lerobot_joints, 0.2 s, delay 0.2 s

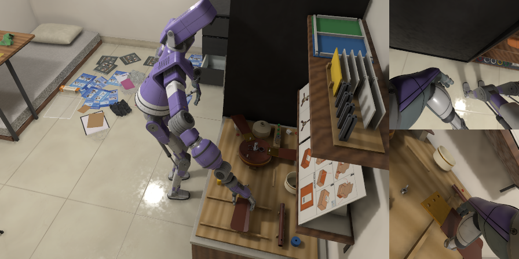R joints 51 85 -76 63 101 -11 -16, 352 -702 854, -6 -27 -96, 98 -21 0, 64, tips 16 19 126, 21 99 124, 4 98 125, -13 99 121. L joints -16 36 5 91 60 -68 14, 122 312 681, -59 -53 -61, -65 -12 75, 96, tips 15 12 123, 21 -106 124, 4 -106 125, -13 -107 122. Torso joints 490. Base. Camera 124 -1504 2181, 1 71 -71, 100 -2 -1
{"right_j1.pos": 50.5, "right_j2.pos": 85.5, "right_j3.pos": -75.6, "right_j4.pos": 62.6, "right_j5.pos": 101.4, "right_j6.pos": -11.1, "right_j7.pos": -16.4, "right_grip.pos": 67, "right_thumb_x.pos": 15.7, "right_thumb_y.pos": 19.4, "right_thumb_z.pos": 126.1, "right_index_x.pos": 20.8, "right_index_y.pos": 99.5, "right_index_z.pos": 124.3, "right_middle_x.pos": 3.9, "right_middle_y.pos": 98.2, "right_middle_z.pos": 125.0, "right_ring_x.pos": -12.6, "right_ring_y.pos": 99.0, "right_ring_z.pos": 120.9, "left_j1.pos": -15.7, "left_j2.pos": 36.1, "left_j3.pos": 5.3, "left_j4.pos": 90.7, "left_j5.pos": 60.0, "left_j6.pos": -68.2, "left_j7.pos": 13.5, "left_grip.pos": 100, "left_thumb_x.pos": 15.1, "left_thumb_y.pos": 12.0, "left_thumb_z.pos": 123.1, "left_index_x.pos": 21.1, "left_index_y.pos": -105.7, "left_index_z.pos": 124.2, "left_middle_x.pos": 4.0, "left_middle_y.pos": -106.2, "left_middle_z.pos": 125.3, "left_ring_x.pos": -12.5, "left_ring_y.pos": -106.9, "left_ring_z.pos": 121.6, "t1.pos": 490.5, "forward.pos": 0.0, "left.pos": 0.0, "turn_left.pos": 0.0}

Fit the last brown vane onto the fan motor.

{"right_j1.pos": 55.6, "right_j2.pos": 88.9, "right_j3.pos": -74.4, "right_j4.pos": 77.3, "right_j5.pos": 57.4, "right_j6.pos": -21.5, "right_j7.pos": 30.4, "right_grip.pos": 52, "right_thumb_x.pos": 15.0, "right_thumb_y.pos": 32.0, "right_thumb_z.pos": 124.1, "right_index_x.pos": 20.9, "right_index_y.pos": 95.5, "right_index_z.pos": 125.1, "right_middle_x.pos": 3.9, "right_middle_y.pos": 94.3, "right_middle_z.pos": 125.2, "right_ring_x.pos": -12.4, "right_ring_y.pos": 95.2, "right_ring_z.pos": 121.4, "left_j1.pos": -15.7, "left_j2.pos": 36.1, "left_j3.pos": 5.3, "left_j4.pos": 90.7, "left_j5.pos": 60.0, "left_j6.pos": -68.2, "left_j7.pos": 13.5, "left_grip.pos": 100, "left_thumb_x.pos": 15.1, "left_thumb_y.pos": 12.0, "left_thumb_z.pos": 123.1, "left_index_x.pos": 21.1, "left_index_y.pos": -105.7, "left_index_z.pos": 124.2, "left_middle_x.pos": 4.0, "left_middle_y.pos": -106.2, "left_middle_z.pos": 125.3, "left_ring_x.pos": -12.5, "left_ring_y.pos": -106.9, "left_ring_z.pos": 121.5, "t1.pos": 490.5, "forward.pos": 0.0, "left.pos": -0.2, "turn_left.pos": 0.0}
